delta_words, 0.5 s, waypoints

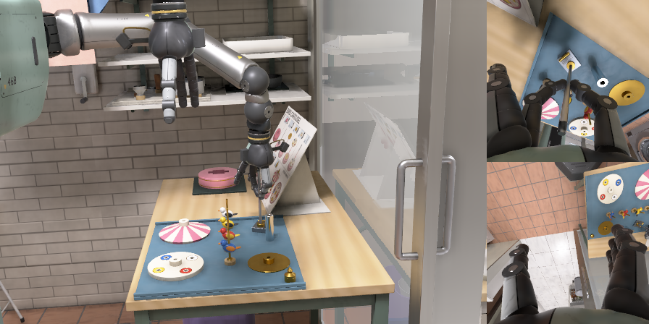R -125 148 916, 0 100 0, 4 0 100, 126, tips 0 -75 145, 23 74 147, 0 74 147, -23 74 147. L 23 469 1363, -3 100 7, 46 8 -88, 2, tips 0 11 144, 23 -94 136, 0 -8 146, -23 -93 137. Base. Camera 591, -1 27 96, 100 4 0

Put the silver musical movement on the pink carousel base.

R right 0 tipaway 0 L up 30 close 2t500493497i500510506m500513495r500513507
